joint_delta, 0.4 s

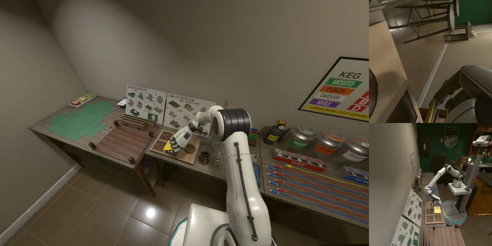R joints -20 49 86 23 94 136, 525 386 77, 8 69 -72, -99 11 -1, 54, tips 22 16 177, 22 119 178, 9 64 89, -15 61 79, -31 60 72. Torso joints 566. Base. Camera 22 177 816, 70 17 -69, 24 -97 0

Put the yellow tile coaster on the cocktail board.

R502504500494500503485t501524497i501477498m500500500r500500500l501500500 B500500500
